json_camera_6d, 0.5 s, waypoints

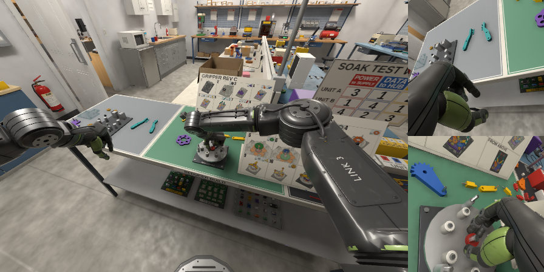R 40 51 646, 0 75 66, 77 -42 48, 17, tips 15 29 125, 24 60 126, 6 61 125, -10 42 58, -22 41 53. L -343 59 488, 0 74 67, 13 66 -74, 12, tips 15 -28 125, 15 -66 126, 6 -44 74, -10 -40 66, -21 -39 59. Base. Head 0 41. Camera 1398, 0 -75 -66
{"right": {"position": [0.040, 0.051, 0.646], "rotation": [-0.643, -0.503, 0.577, 0.766, -0.423, 0.484], "gripper": 0.017, "thumb": [0.015, 0.029, 0.125], "index": [0.024, 0.060, 0.126], "middle": [0.006, 0.061, 0.125], "ring": [-0.010, 0.042, 0.058], "little": [-0.022, 0.041, 0.053]}, "left": {"position": [-0.343, 0.059, 0.488], "rotation": [0.991, -0.089, 0.099, 0.133, 0.661, -0.738], "gripper": 0.012, "thumb": [0.015, -0.028, 0.125], "index": [0.015, -0.066, 0.126], "middle": [0.006, -0.044, 0.074], "ring": [-0.010, -0.040, 0.066], "little": [-0.021, -0.039, 0.059]}, "base": [0.000, 0.000, 0.000], "head": [0.001, 0.721]}

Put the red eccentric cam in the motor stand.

{"right": {"position": [0.040, 0.054, 0.648], "rotation": [-0.646, -0.501, 0.576, 0.764, -0.419, 0.491], "gripper": 0.027, "thumb": [0.015, 0.024, 0.125], "index": [0.024, 0.065, 0.126], "middle": [0.006, 0.069, 0.126], "ring": [-0.011, 0.041, 0.058], "little": [-0.021, 0.041, 0.053]}, "left": {"position": [-0.343, 0.059, 0.488], "rotation": [0.991, -0.088, 0.100, 0.134, 0.661, -0.739], "gripper": 0.011, "thumb": [0.015, -0.028, 0.125], "index": [0.015, -0.065, 0.126], "middle": [0.006, -0.044, 0.073], "ring": [-0.010, -0.040, 0.066], "little": [-0.021, -0.039, 0.059]}, "base": [0.000, 0.000, 0.000], "head": [0.003, 0.720]}
